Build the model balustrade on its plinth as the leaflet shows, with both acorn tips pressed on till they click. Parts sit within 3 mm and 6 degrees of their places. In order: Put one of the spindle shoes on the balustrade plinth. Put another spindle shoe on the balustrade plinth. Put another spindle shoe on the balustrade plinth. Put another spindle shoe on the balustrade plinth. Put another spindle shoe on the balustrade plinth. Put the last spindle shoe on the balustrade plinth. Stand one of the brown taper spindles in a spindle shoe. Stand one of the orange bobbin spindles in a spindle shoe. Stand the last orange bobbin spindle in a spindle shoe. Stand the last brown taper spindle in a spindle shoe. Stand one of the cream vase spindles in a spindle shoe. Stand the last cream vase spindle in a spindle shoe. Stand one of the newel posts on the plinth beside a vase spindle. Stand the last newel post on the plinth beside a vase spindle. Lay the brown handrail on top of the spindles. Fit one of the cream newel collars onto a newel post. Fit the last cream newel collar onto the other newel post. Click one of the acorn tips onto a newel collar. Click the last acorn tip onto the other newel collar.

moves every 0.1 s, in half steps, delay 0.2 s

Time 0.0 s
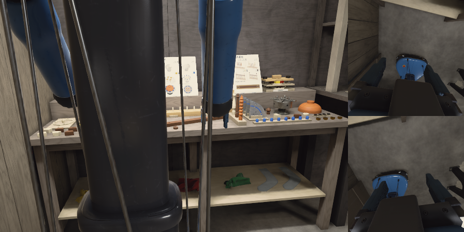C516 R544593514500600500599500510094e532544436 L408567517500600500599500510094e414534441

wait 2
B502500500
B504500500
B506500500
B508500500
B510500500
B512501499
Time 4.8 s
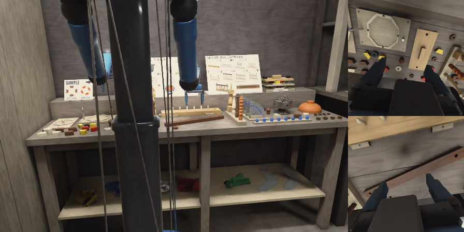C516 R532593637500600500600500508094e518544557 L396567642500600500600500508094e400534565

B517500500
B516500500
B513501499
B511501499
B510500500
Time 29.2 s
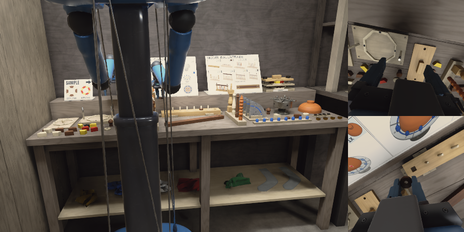C516 R478587666506596528598501479028e497551576 L395577656500600500600500508094e399543580

R559550510504472500500
R546540509504478500500
R530528507502488499500
R514514503502496499500
hold
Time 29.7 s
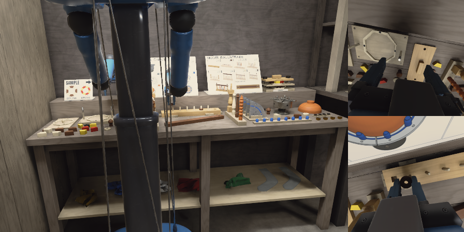C516 R494600668498595531600500507028e505554571 L395577656500600500600500508094e399543580

hold
R500498500
hold
hold
R500502500498498501500
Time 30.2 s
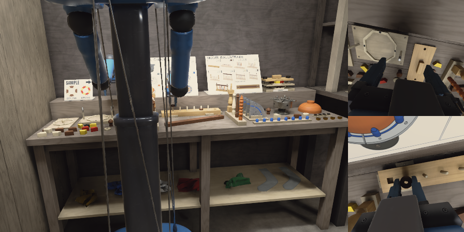C516 R496601669498595531600500508028e505554571 L395577656500600500600500508094e399543580

R499506503
R499508503
R500510500
R500510500
R500510500
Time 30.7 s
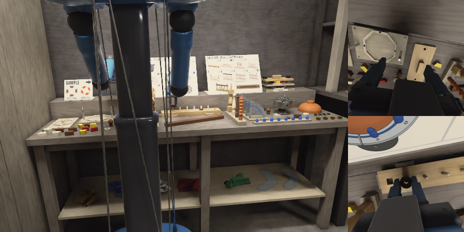C516 R496603669497595531600500509028e506554572 L395577656500600500600500508094e399543580

R500510500
R499510498
R499510498
R500510500
R500510500
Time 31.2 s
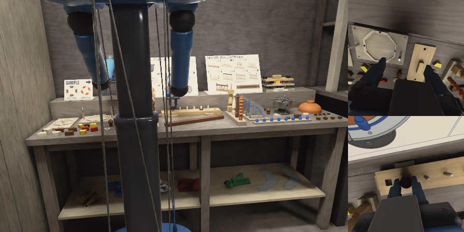C516 R496606669497595531600500509028e506554572 L395577656500600500600500508094e399543580

R500510500
R502510499
R502510499
R500510500
R499510498
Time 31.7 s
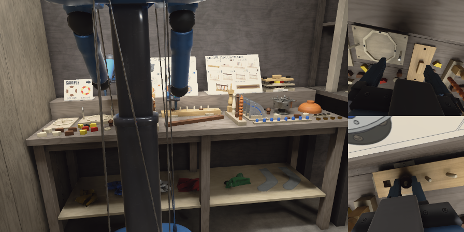C516 R496609669497595531600500509028e506554572 L395577656500600500600500508094e399543580

R499506498
hold
R500502500
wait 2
R500500500500500500513
hold
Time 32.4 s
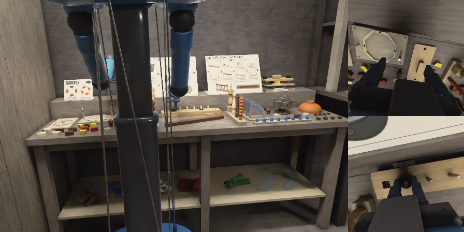C516 R496611669497595531600500509028e506554572 L395577656500600500600500508094e399543580

hold
hold
hold
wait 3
R500482500 L486502493503500501460
R498462494 L469504484504500500460
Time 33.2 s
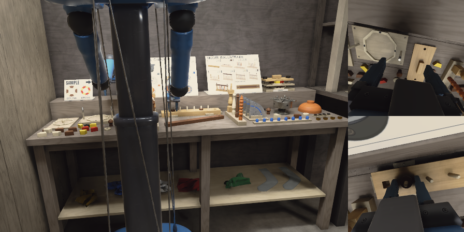C516 R496611669497595531600500509041e506554571 L395577656500600500600500508094e399543580

R489442479497500499500 L446506471506500501460
R478432459494500499500 L424506459506502501500
R469424444493500500500 L410506453506502501464
R462422434493500500500 L408504452504502502500
R457424430494500499500 L406504453505502504500
